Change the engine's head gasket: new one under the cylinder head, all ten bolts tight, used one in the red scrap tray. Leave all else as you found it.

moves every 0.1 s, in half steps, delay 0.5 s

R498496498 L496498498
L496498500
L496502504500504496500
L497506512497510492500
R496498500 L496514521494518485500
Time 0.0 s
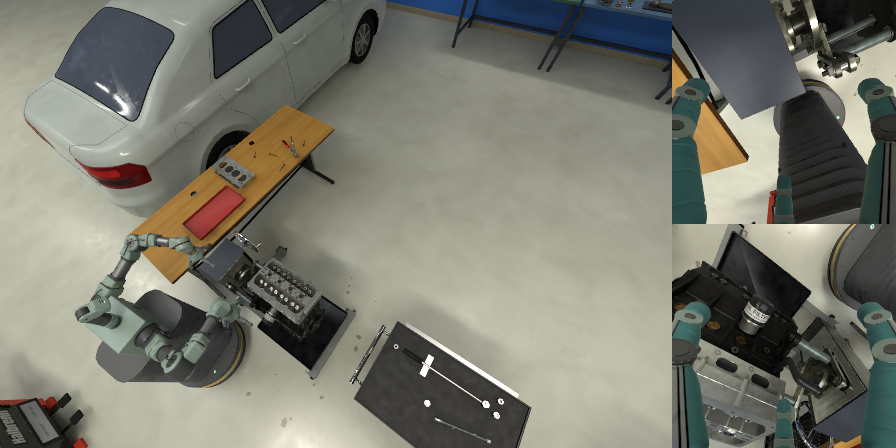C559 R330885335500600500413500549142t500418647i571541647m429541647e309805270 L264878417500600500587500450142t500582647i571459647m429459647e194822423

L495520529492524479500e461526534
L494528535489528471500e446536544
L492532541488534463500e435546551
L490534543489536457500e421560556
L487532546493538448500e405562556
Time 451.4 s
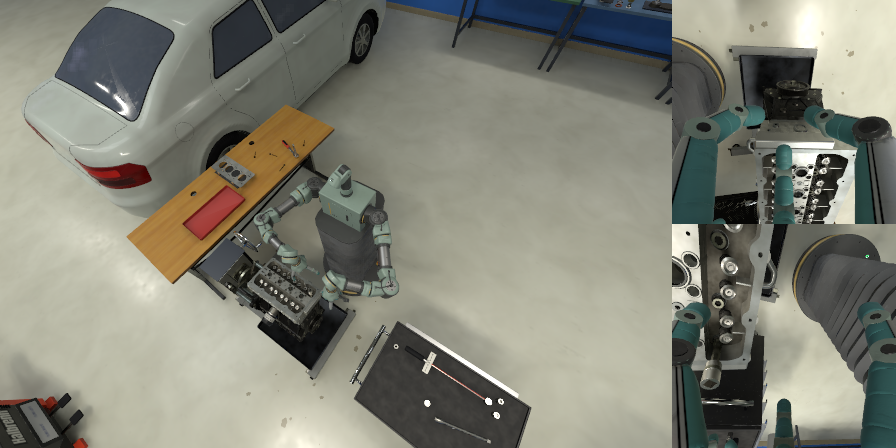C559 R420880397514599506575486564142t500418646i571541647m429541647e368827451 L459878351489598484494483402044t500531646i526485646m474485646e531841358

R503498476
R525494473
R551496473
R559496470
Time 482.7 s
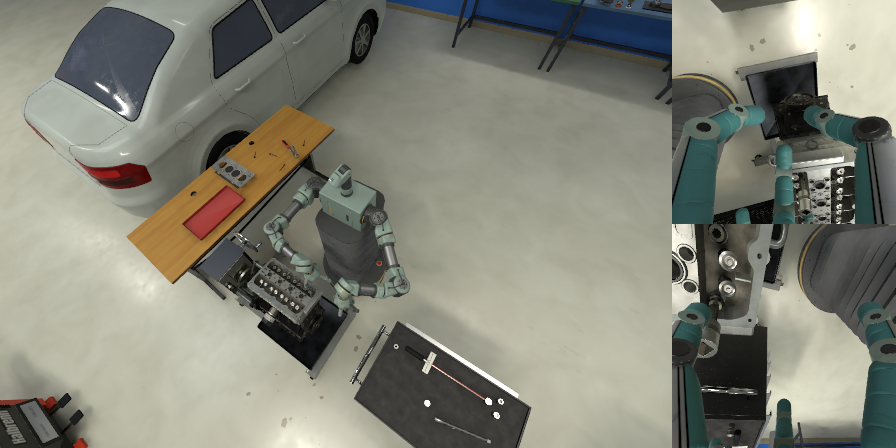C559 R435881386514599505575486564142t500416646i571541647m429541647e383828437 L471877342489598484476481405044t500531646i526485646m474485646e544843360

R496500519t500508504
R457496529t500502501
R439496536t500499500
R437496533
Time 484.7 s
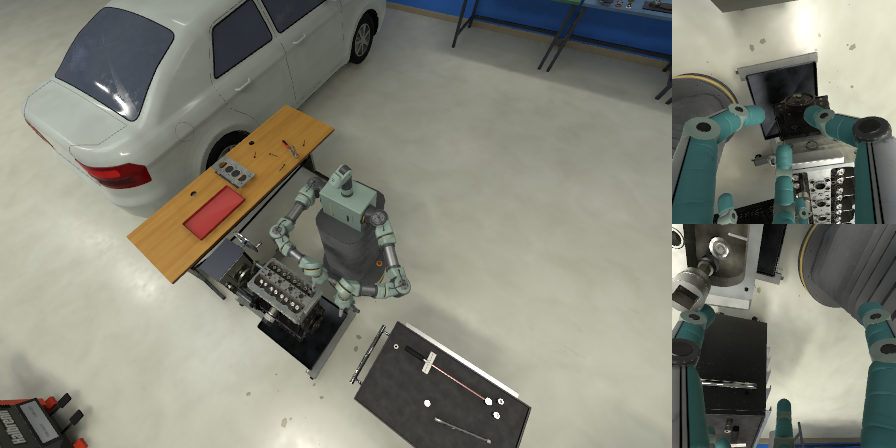C559 R446881383514599505575486565142t500425649i571541647m429541647e390828432 L473877342489598484476481405044t500531646i526485646m474485646e544843360

R562496473t500503501
R562496477t500505502
R563500487t500509504
R541502504t500512505
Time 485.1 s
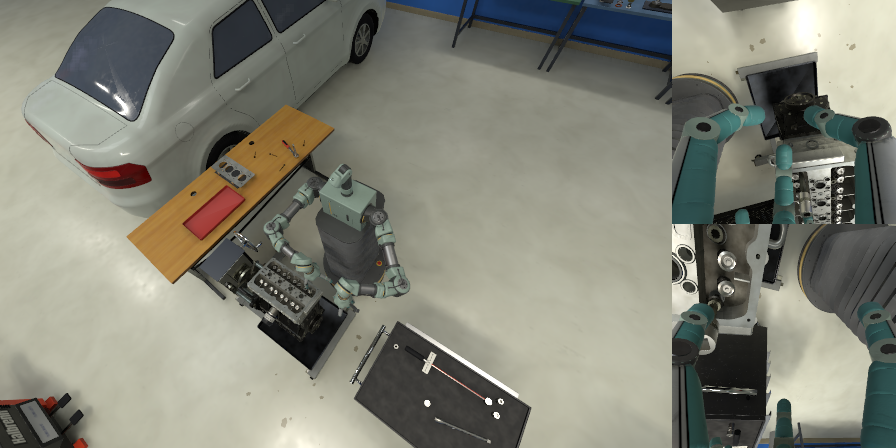C559 R435881386514599505575486564142t500416646i571541647m429541647e383828437 L471877342489598484476481405044t500531646i526485646m474485646e544843360

R494500517
R457496529t500501500
R439496535t500498500
R439496533t500497499
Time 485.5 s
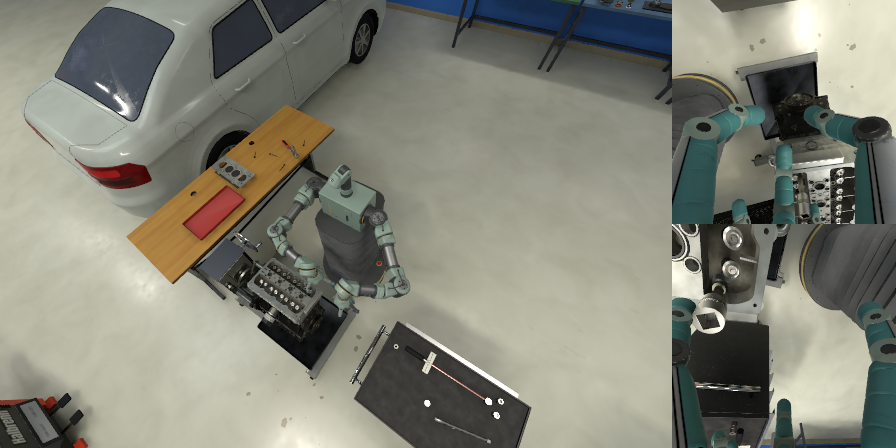C559 R443881381513599505576486564142t500409643i571541647m429541647e390827432 L472877342489598484476482405044t500531646i526485646m474485646e544843360

R430496521t500491497
R439494508t500487495
Rt500494498
Rt500500499
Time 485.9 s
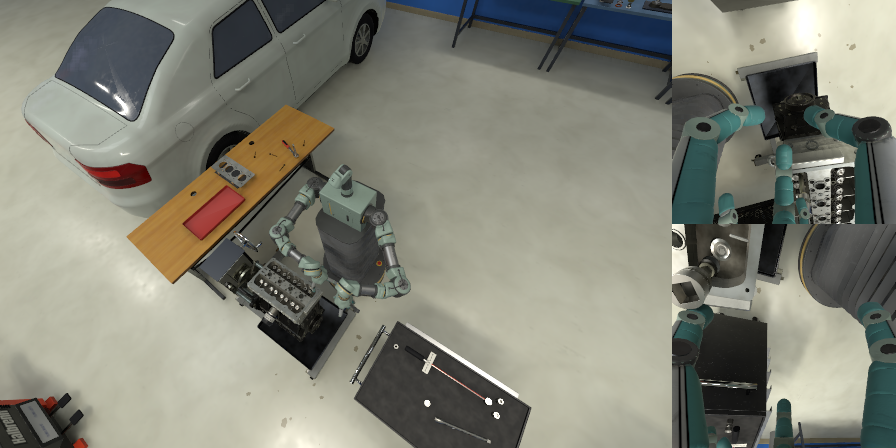C559 R445881383514599505575486565142t500423648i571541647m429541647e388827433 L472877342489598484476481405044t500531646i526485646m474485646e544843360

Rt500502501
hold
hold
R496498504
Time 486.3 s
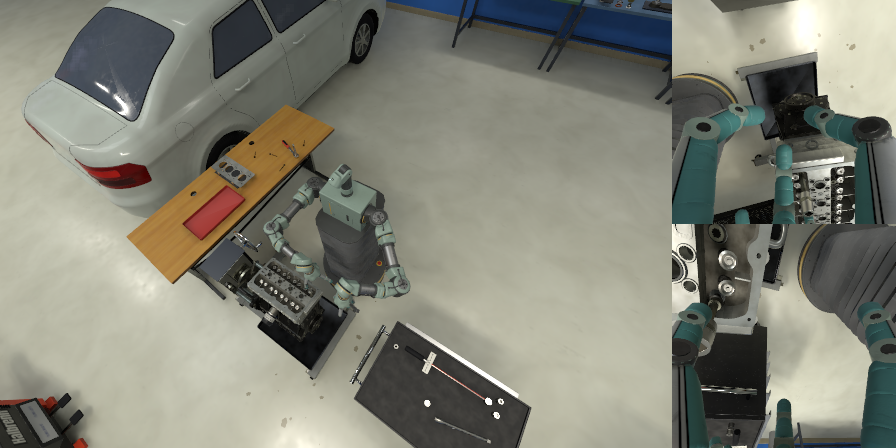C559 R434881386514599505575486564142t500416646i571541647m429541647e381828438 L472877342489598484476481405044t500531646i526485646m474485646e544843360

R500498502
R521500494
R545500483
R560500474
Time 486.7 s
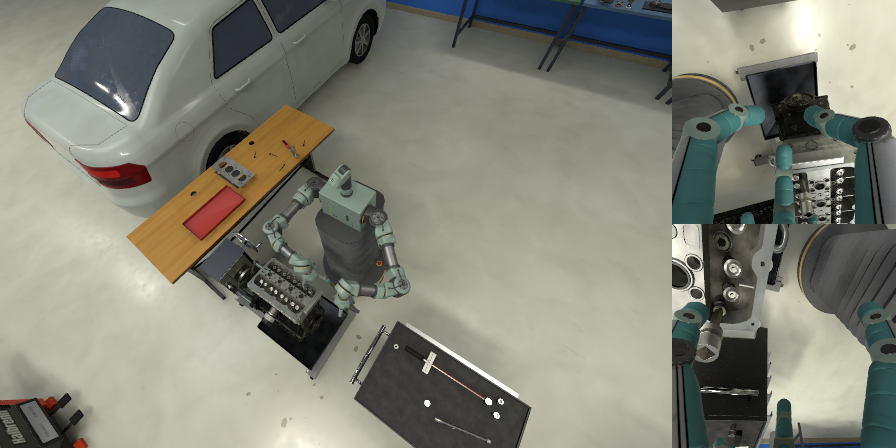C559 R434881386514599505575486564142t500417647i571541647m429541647e382827438 L472877342489598484476481405044t500531646i526485646m474485646e544843360

R559498472
R562498479
R560500494t500509503
R525500511t500512505
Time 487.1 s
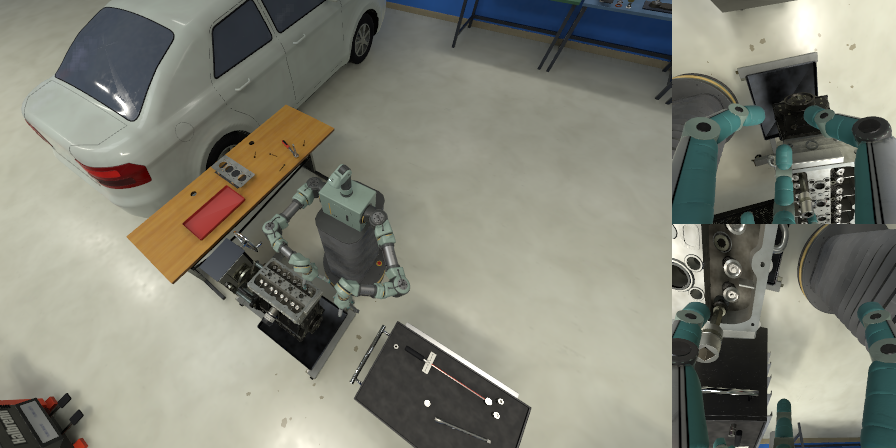C559 R436881386514599505575486564142t500418647i571541647m429541647e384827436 L472877342489598484476481405044t500531646i526485646m474485646e544843360

R476498525
R443496534t500501500
R437496537t500498499
R432498527t500493498
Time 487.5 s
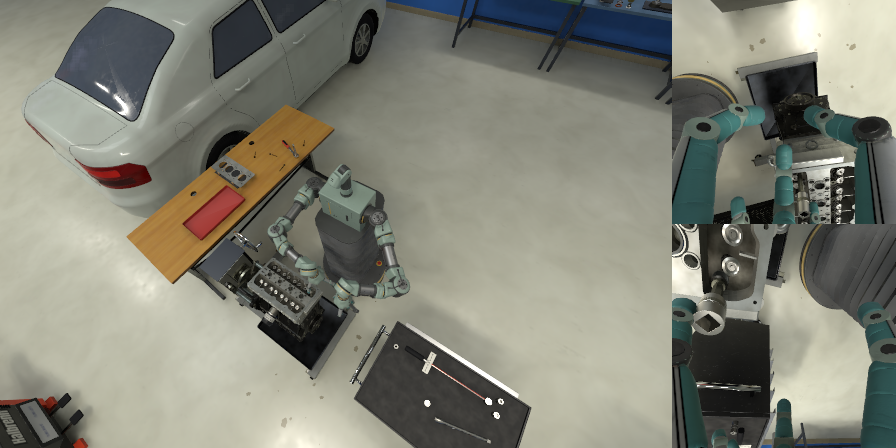C559 R444881381513599505576487563142t500409643i571541647m429541647e391827432 L472877342489598484476482405044t500531646i526485646m474485646e544843360

R429496513t500487496
R459496492t500484495
R506496477t500492497
R541496472t500500499
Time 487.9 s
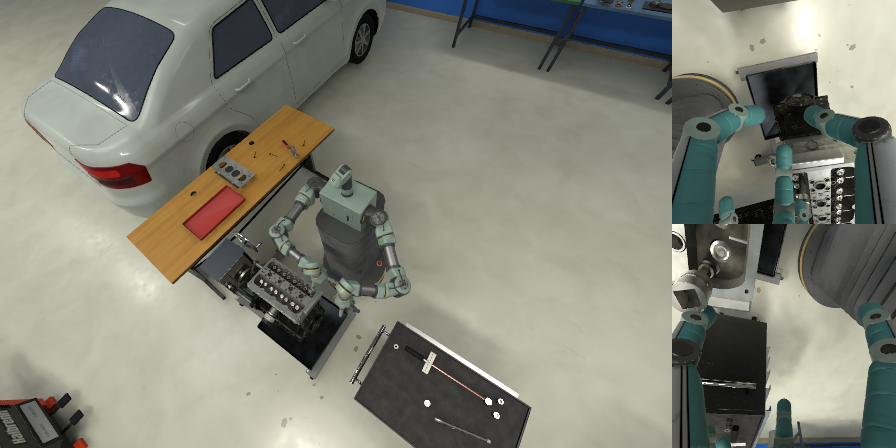C559 R445881384515599505574486566142t500427649i571541647m429541647e387827434 L473877342489598484476481405044t500531646i526485646m474485646e544843360

R553496472t500503501
R552496474
R550498479t500504502
R554502498t500507503
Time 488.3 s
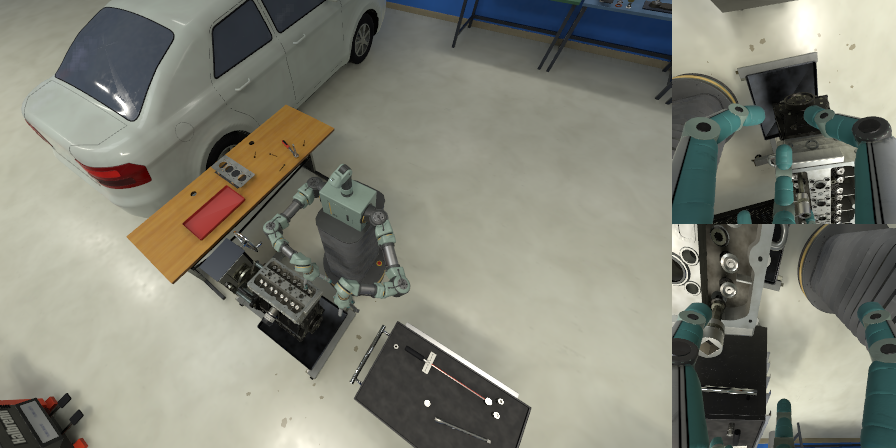C559 R435881386514599505575486564142t500417646i571541647m429541647e382827438 L472877342489598484476481405044t500531646i526485646m474485646e544843360

R548506521t500505502
R518504534t500501500
R482500536
R455496531
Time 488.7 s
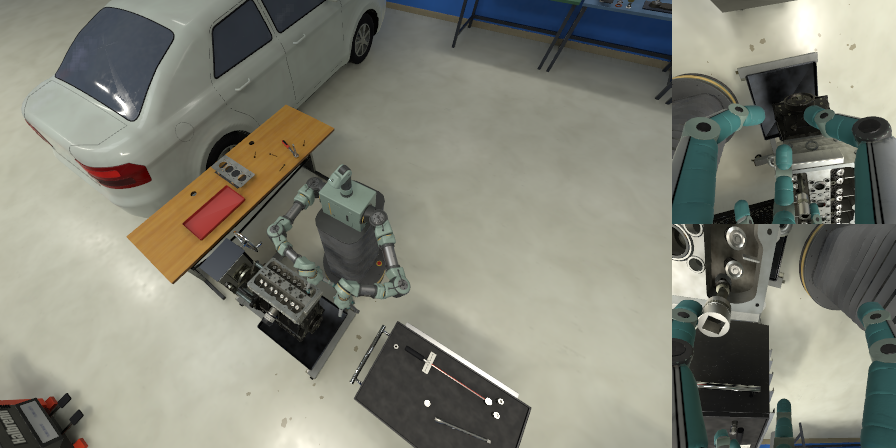C559 R442881380513599505576486564142t500412644i571541647m429541647e390827432 L472877342489598484476482405044t500531646i526485646m474485646e544843360

R449496531t500499500
R449496531
R445498530t500497499e457514529
R445494510e472510519
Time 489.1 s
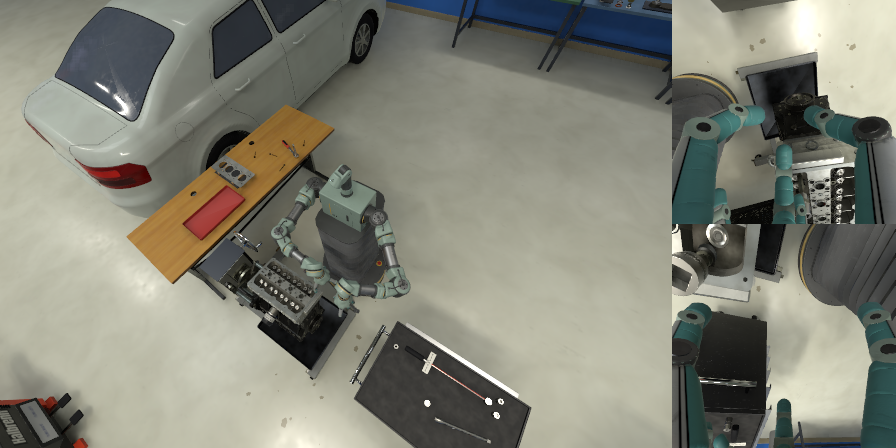C559 R450882382514599505575486564142t500419647i571541647m429541647e394827430 L472877342489598484476481405044t500531646i526485646m474485646e544843360

R450490487
R483490472
R519492472
R546496475
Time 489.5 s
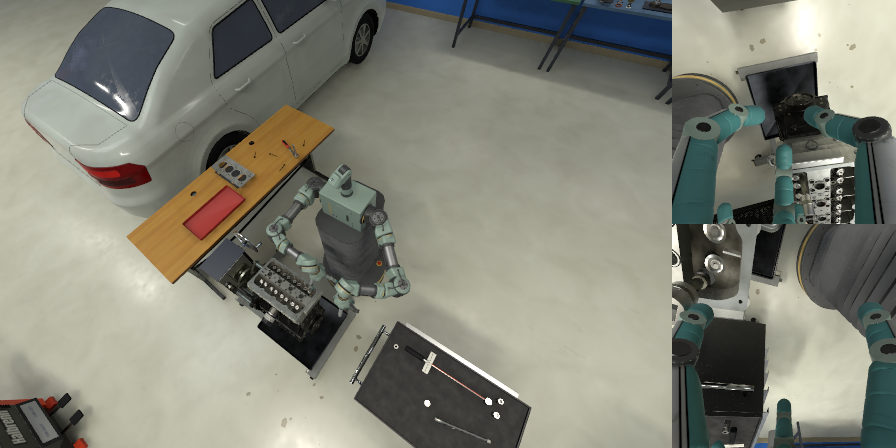C559 R443881387514599505575486565142t500420647i571541647m429541647e386827435 L472877342489598484476481405044t500531646i526485646m474485646e544843360

R550498477
R550498475
R552498476
R556502498t500507503
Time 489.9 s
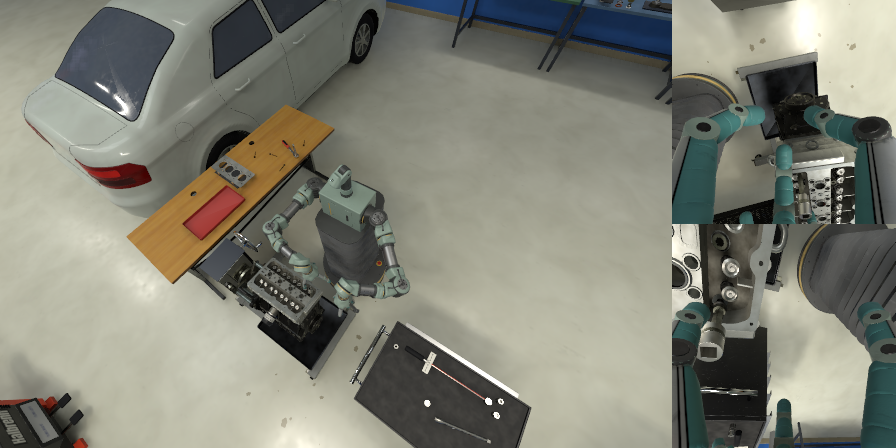C559 R434881386514599505575486564142t500418647i571541647m429541647e382828438 L472877342489598484476481405044t500531646i526485646m474485646e544843360

R552504521t500507503
R520504534t500502501
R481500534t500499500
R453498533
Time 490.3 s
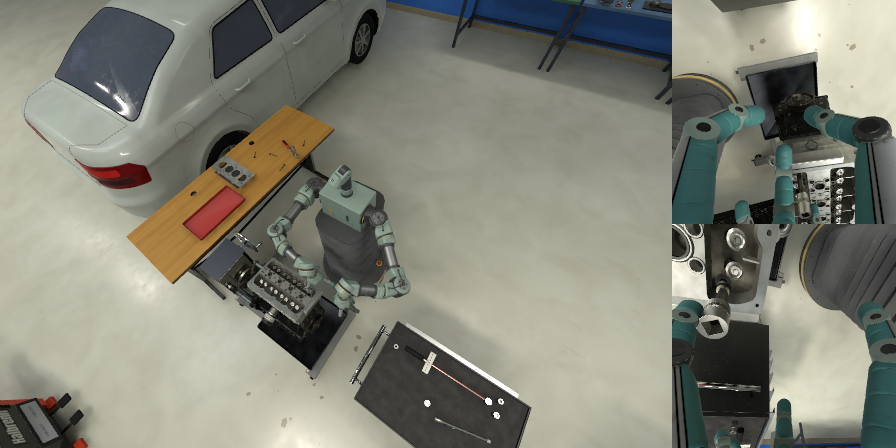C559 R441880381514599505576486564142t500412644i571541647m429541647e389827433 L472877342489598484476481405044t500531646i526485646m474485646e544843360

R447498532
R449498533
R445498530t500496498
R447492510
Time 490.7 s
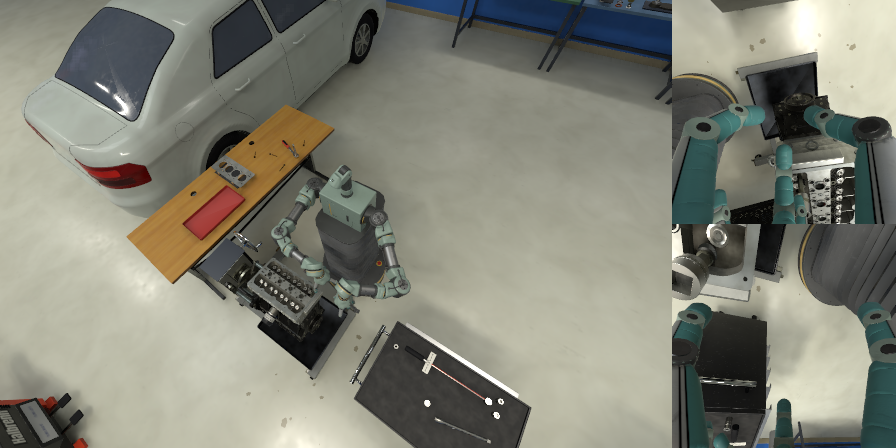C559 R450881381514599505575486564142t500420647i571541647m429541647e394827430 L472877342489598484476481405044t500531646i526485646m474485646e544843360

R452488487t500499499
R483490472
R517494472
R546498475
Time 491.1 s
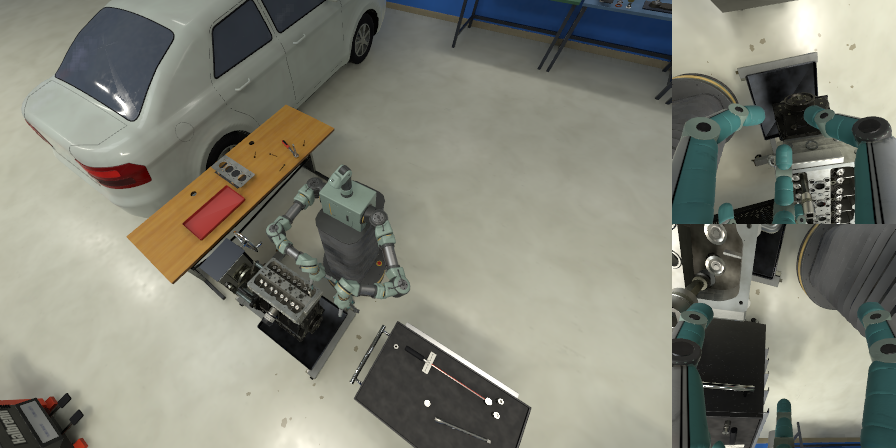C559 R443881387514599505575486565142t500420648i571541647m429541647e386827435 L472877342489598484476481405044t500531646i526485646m474485646e544843360

R550498475
R549498473
R550498477t500502501
R554502498t500504502
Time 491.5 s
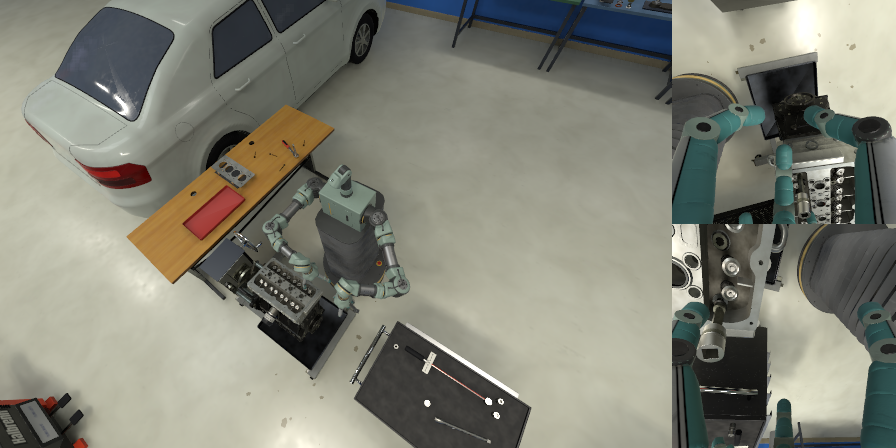C559 R434880386514599505575486564142t500417646i571541647m429541647e382827438 L472877342489598484476481405044t500531646i526485646m474485646e544843360

R548504521t500505502
R518504534t500501501
R481500534
R455496533t500499500
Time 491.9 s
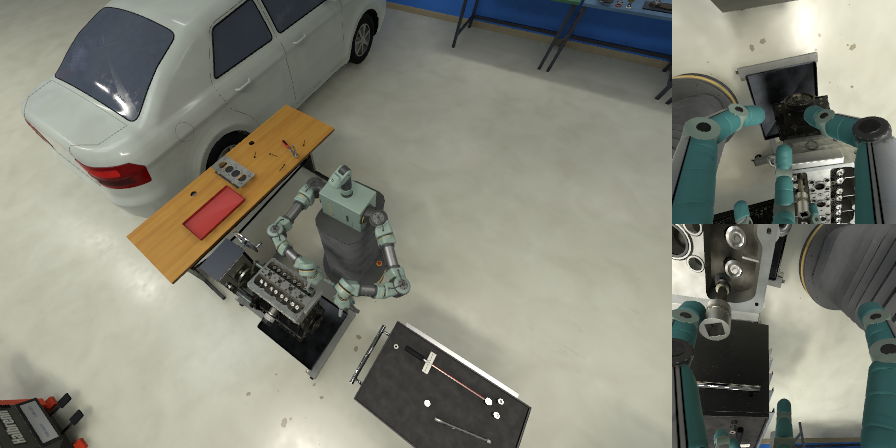C559 R443880380514599505576486564142t500415645i571541647m429541647e392827431 L472877342489598484476481405044t500531646i526485646m474485646e544843360

R449496531
R449498533t500499499
R447498530
R445494508t500495497
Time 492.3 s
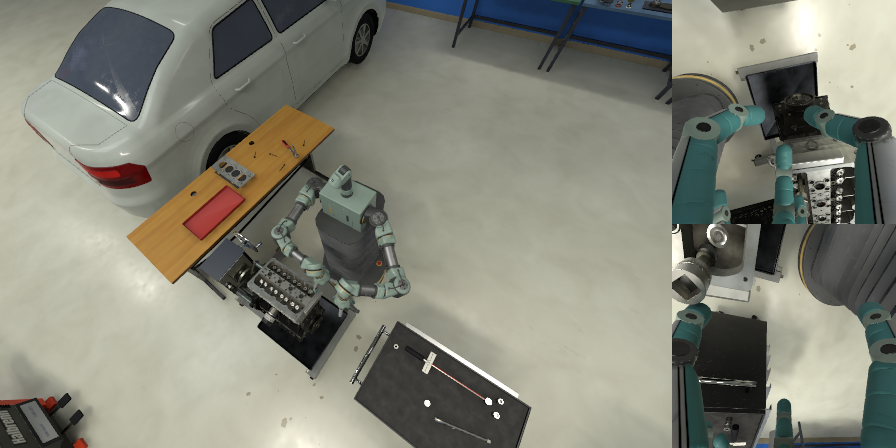C559 R450881381514599505575486564142t500419647i571541647m429541647e394827430 L472877342489598484476481405044t500531646i526485646m474485646e544843360

R448490487t500498499
R462490480
Rt500500501
hold
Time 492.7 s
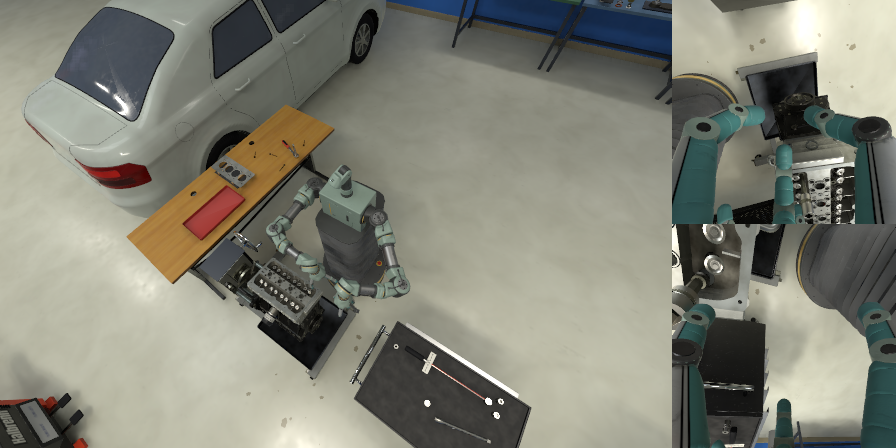C559 R442881387514599505575486564142t500421648i571541647m429541647e384827436 L472877342489598484476481405044t500531646i526485646m474485646e544843360

Rt500501500
hold
hold
hold
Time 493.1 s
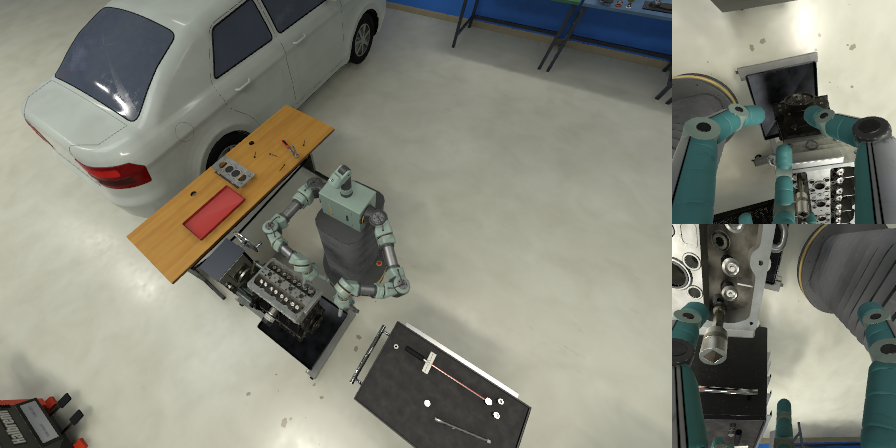C559 R433880386514599505575486564142t500417646i571541647m429541647e381827438 L472877342489598484476481405044t500531646i526485646m474485646e544843360

hold
R502496502
hold
hold
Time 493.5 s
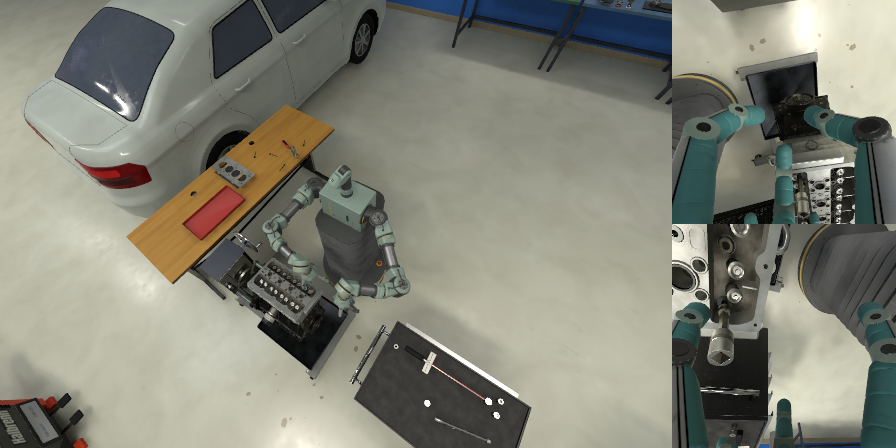C559 R433880386514599505575486564142t500418646i571541647m429541647e381827438 L472877342489598484476481405044t500531646i526485646m474485646e544843360

hold
R520500496
R537500486
R550500479
R550498475
R549498473
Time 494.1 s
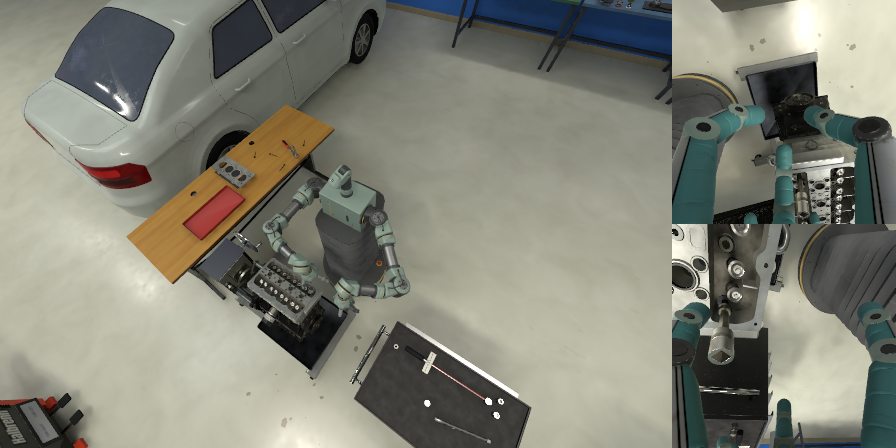C559 R433880385514599505575486564142t500418646i571541647m429541647e382827438 L472877342489598484476481405044t500531646i526485646m474485646e544843360

R550498477
R554502496t500503502
R548504521
R518504534
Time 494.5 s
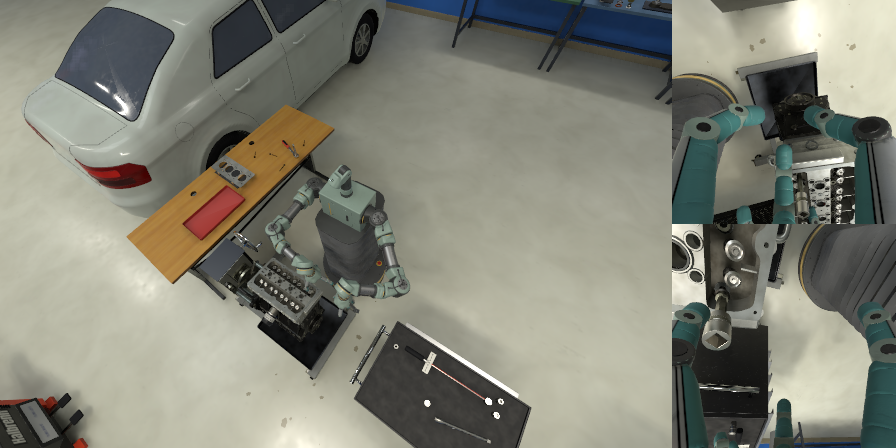C559 R439880383514599505575486564142t500418646i571541647m429541647e386827435 L472877342489598484476481405044t500531646i526485646m474485646e544843360

R482500536
R455496531
R449496531
R449498533t500499499
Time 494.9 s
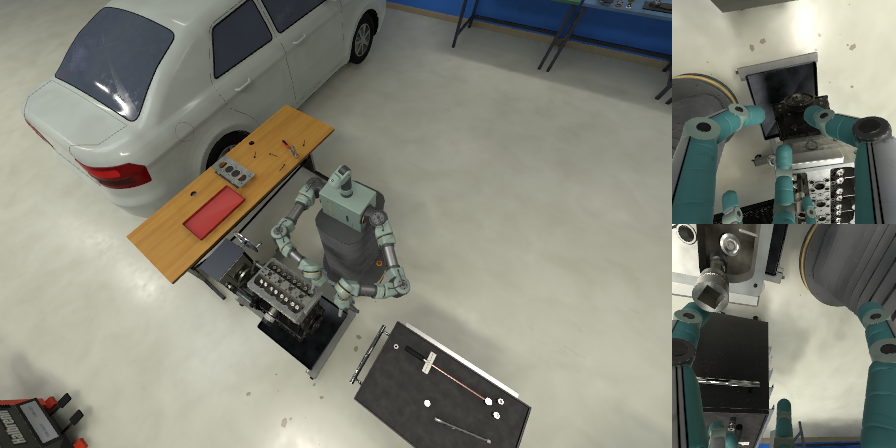C559 R448881379514599506575486564142t500418647i571541647m429541647e394826430 L472877342489598484476481405044t500531646i526485646m474485646e544843360

R443498530e453512531
R441494510t500494497
R446490486t500494498
R481492472t500499500
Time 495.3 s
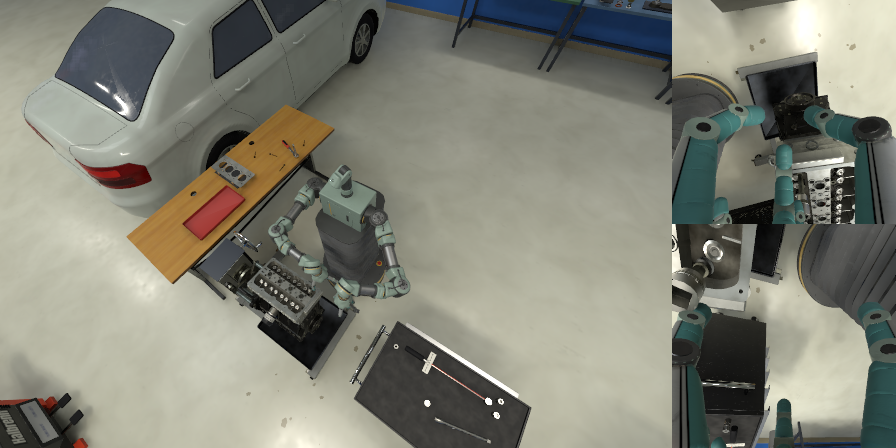C559 R446881385515599505575486565142t500423649i571541647m429541647e388826433 L472877342489598484476481405044t500531646i526485646m474485646e544843360

R519494470
R545496473
R550496475
R550498475
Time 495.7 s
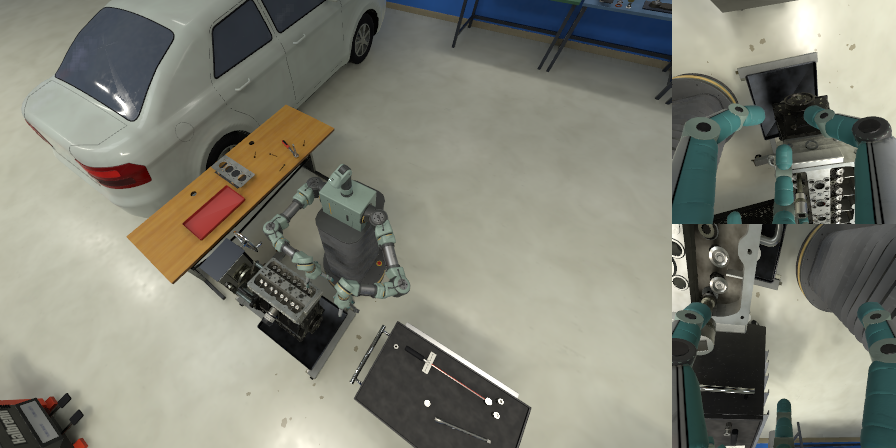C559 R437881388514599505575486564142t500418646i571541647m429541647e382827437 L472876342489598484476481405044t500531646i526485646m474485646e544843360

R550498477t500501500
R552502497
R546504519
R518502534
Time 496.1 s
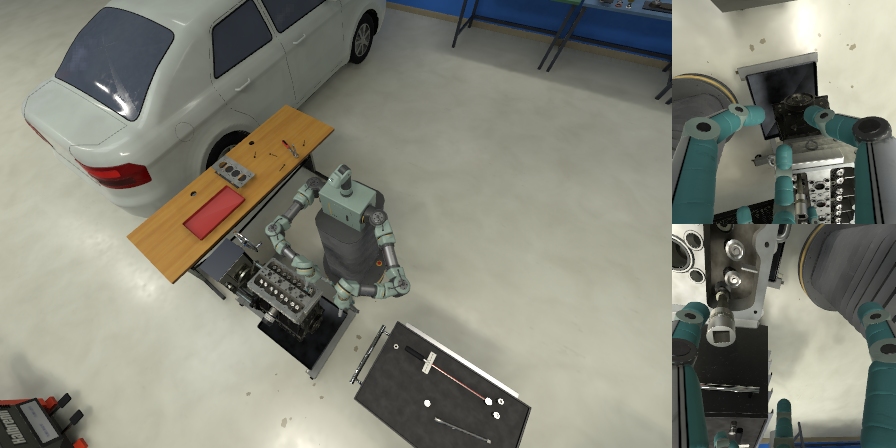C559 R439880382514599506575486564142t500417647i571541647m429541647e386827435 L472877342489598484476481405044t500531646i526485646m474485646e544843360

R482500536
R455496533
R449496531
R451496533
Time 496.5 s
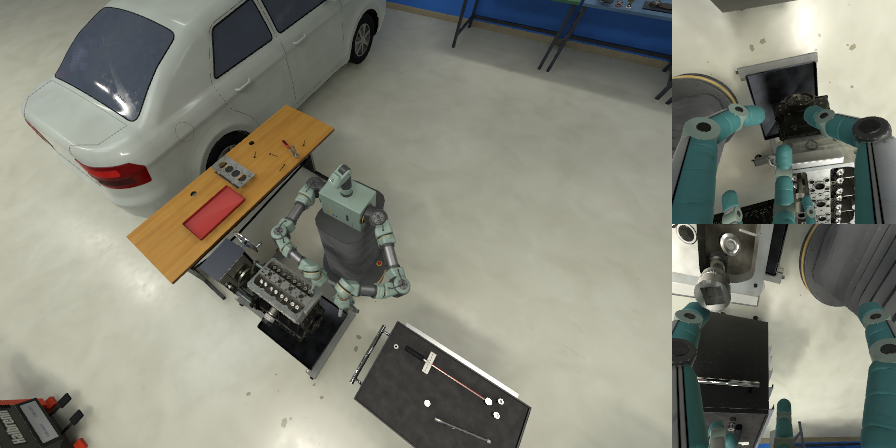C559 R449881380514599505575486564142t500418647i571541647m429541647e394827430 L472877342489598484476481405044t500531646i526485646m474485646e544843360

R441498530t500494498
R439494510t500493498
R446492486t500493498
R481492472t500499500
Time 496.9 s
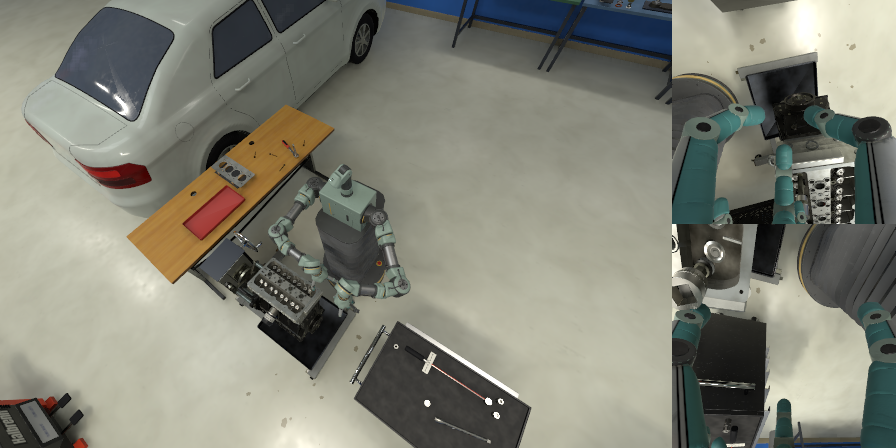C559 R446881385514599505575486565142t500421648i571541647m429541647e390827432 L472877342489598484476481405044t500531646i526485646m474485646e544843360

R519494472
R548496475
R552496474t500501500
R550498475t500501500
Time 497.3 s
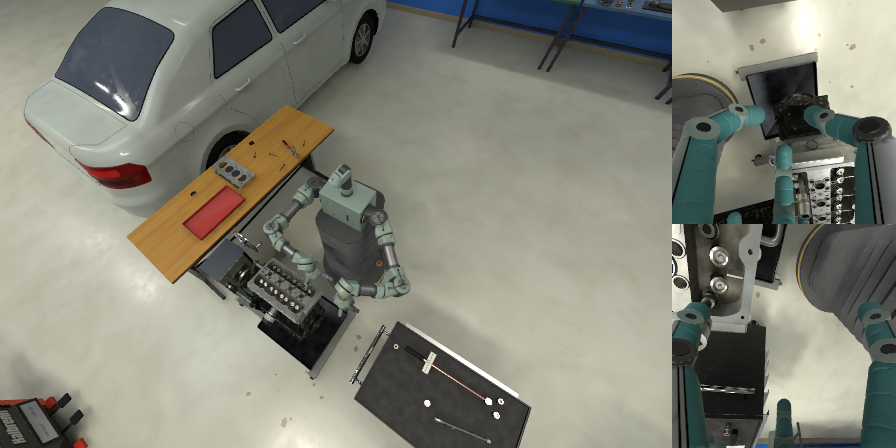C559 R437881388514599505575486564142t500417647i571541647m429541647e382827437 L472877342489598484476481405044t500531646i526485646m474485646e544843360

R550498477
R552502499t500504501
R548504519
R518504534
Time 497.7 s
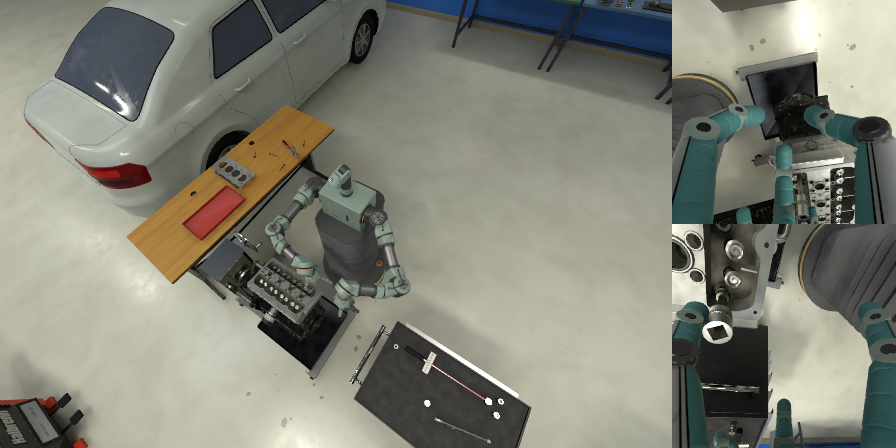C559 R439880383514599505575486564142t500416646i571541647m429541647e386827435 L472877342489598484476482405044t500531646i526485646m474485646e544843360

R481500534t500499500
R453498533
R447496532
R449498533
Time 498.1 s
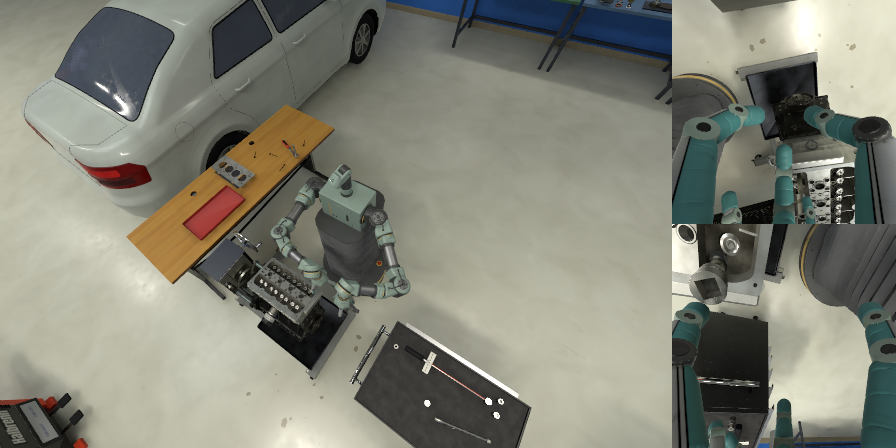C559 R448880379514599506575486564142t500418647i571541647m429541647e394826430 L472877342489598484476481405044t500531646i526485646m474485646e544843360

R449498529
R447494510
R448490487
R462490480
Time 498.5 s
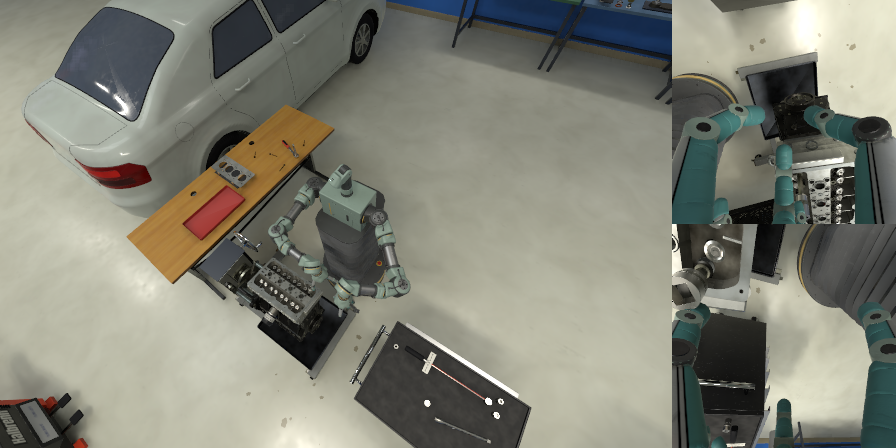C559 R446881385514599505575486564142t500419647i571541647m429541647e390827432 L472877342489598484476481405044t500531646i526485646m474485646e544843360

hold
hold
hold
hold
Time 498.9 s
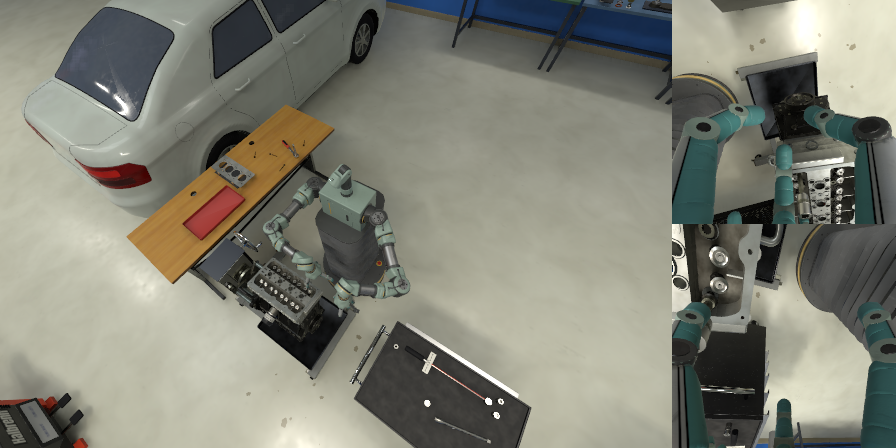C559 R436880387514599505575486564142t500418647i571541647m429541647e382827438 L472877342489598484476481405044t500531646i526485646m474485646e544843360

R497466512
R490440521
R462440538
R431468553 L495496509500502500500
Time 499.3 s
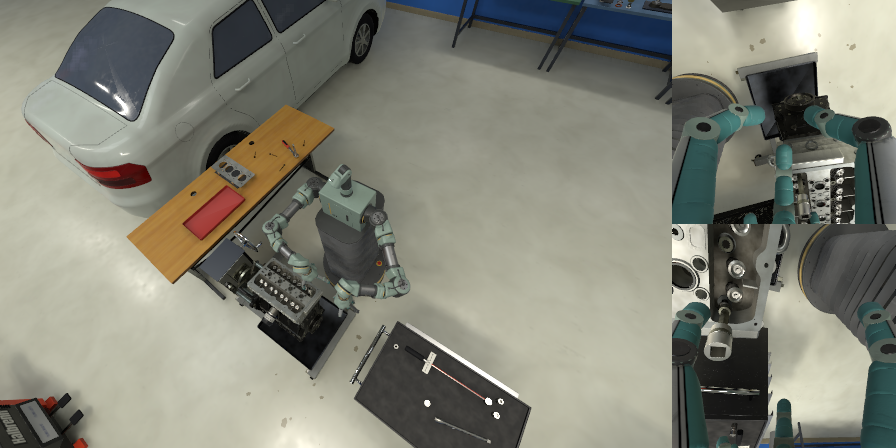C559 R434880385514599505575486564142t500418647i571541647m429541647e382827438 L472877342489598484476482405044t500531646i526485646m474485646e544843360

R406492564 L465494528498512498500
R398500567 L431492551498524496500
R398500567 L405492568497532494500
R398500567e436518579 L401492573497534492500
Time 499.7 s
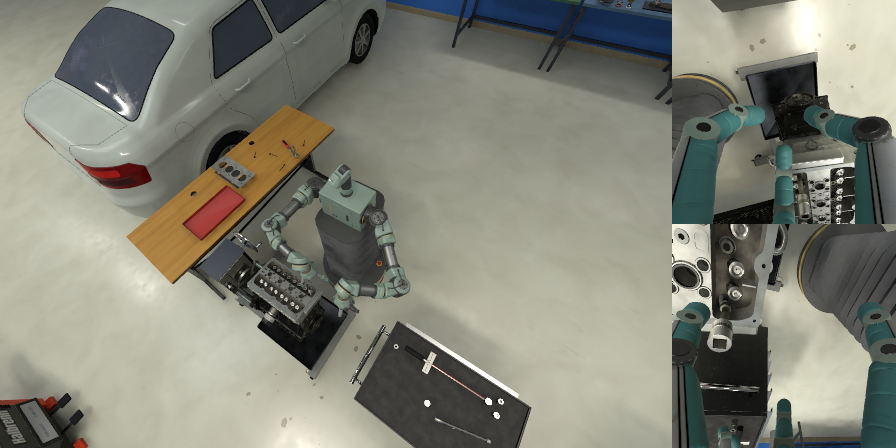C559 R432873388514599505575486564142t500418647i571541647m429541647e380821440 L472877342489598484476481405044t500531646i526485646m474485646e544843360

R400498565 L401492573497534494500
R400500565 L401490573497534494500e390496501
R400500565 L401490573497534494500e384498508
R406500562 L401490573497534494500e385500514
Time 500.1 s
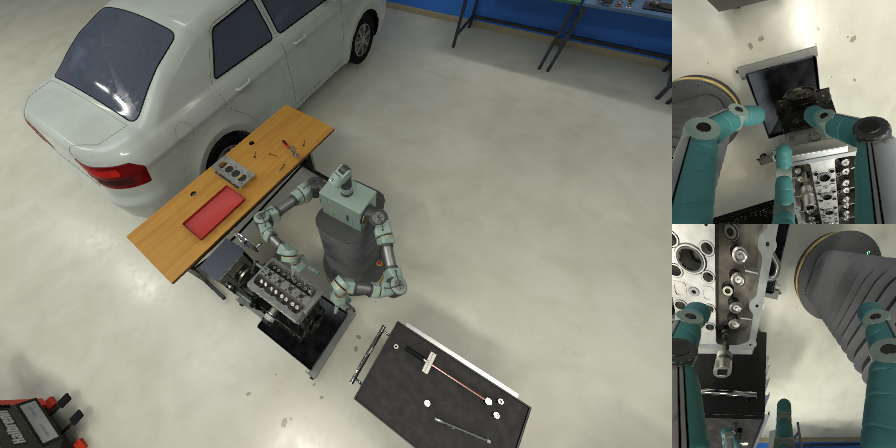C559 R418872397514599505575486564142t500418647i571541647m429541647e370821450 L465876347489598484467481407044t500531646i526485646m474485646e540842359

R434500545 L401492573497534494500e385496520
L407492570497532494500e390498526
R495498507 L435494549498522496500
hold
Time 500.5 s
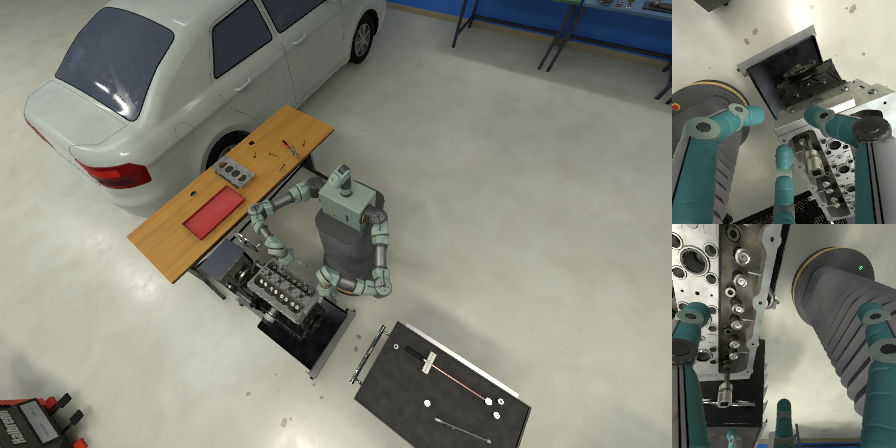C559 R400873408514599505575486564142t500418647i571541647m429541647e359823464 L448875359489598485449482416044t500531646i526485646m474485646e522840358

hold
hold
hold
hold
